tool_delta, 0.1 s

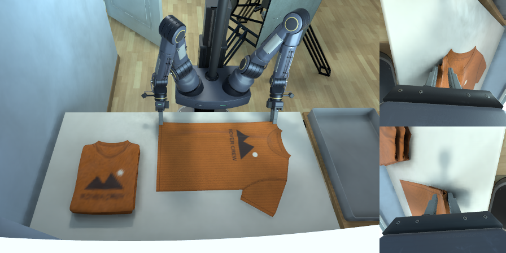R -119 1104 747, 2 77 -64, -2 64 76, 26. L 509 1104 766, 2 77 -64, 2 -64 -77, 26. Base. Camera 1132, 3 84 55, 100 -3 0

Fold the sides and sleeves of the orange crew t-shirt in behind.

R500500499500500500504 L500499500500500500504 B500500500
